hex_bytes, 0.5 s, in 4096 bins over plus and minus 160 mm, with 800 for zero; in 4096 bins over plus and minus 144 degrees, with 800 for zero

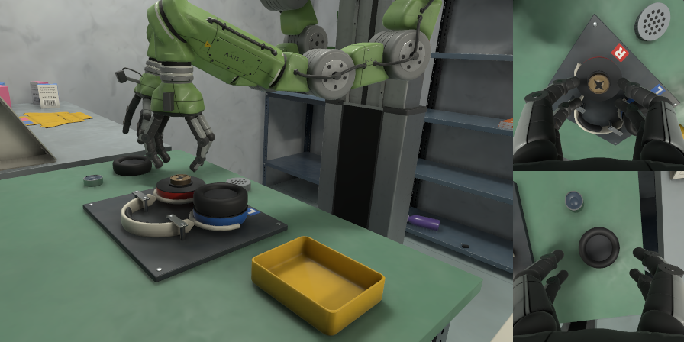R -279 214 901, -26 95 -18, -57 0 82, 101, tips 18 -59 147, 18 59 147, -18 58 146, -18 -58 146. L -144 213 695, -1 100 0, 98 1 -19, 54, tips 19 35 146, 18 -35 146, -18 -35 146, -18 35 146. Base. Camera 1152, 1 32 95, 100 -3 0

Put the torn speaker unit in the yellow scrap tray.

80080080080080080077F8018908008007017FF8007027FF8008FF7FF7F980094E800800800B6F80079B8018008558018008558018007AE801800800800
